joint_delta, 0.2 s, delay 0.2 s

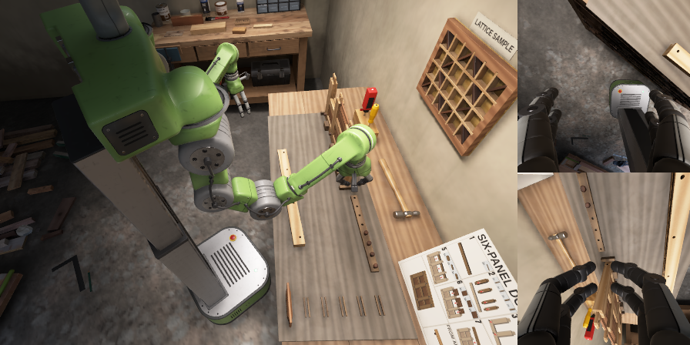R joints 24 -7 43 95 127 155 -38, 492 -329 267, 32 7 -94, -68 71 -18, 21, tips 18 -19 147, 18 18 146, -18 18 147, -18 -18 147. L joints 19 -32 86 59 61 -149 132, 426 314 230, 0 0 -100, 0 -100 0, 126, tips 18 74 147, 18 -74 147, -18 -74 147, -18 74 147. Torso joints 823. Base. Camera -31 -602 989, 31 54 -78, 81 -58 -8

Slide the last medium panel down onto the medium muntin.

R691381474610606460396501t500500500i500500500m500500500r500501500 L499501499500499501500500 B500500500
